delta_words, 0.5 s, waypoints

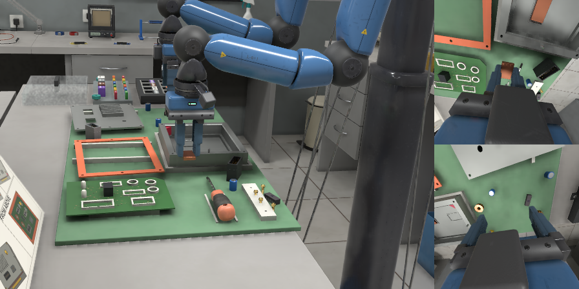R -116 364 1486, 0 100 0, -21 0 98, 94. L -43 399 1073, 0 100 -1, 97 1 24, 25. Base. Camera 1342, 2 34 94, 100 -5 0

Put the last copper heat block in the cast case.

R right 0 L left 6 down 2 away 190 cw 2 close 25 B500500500
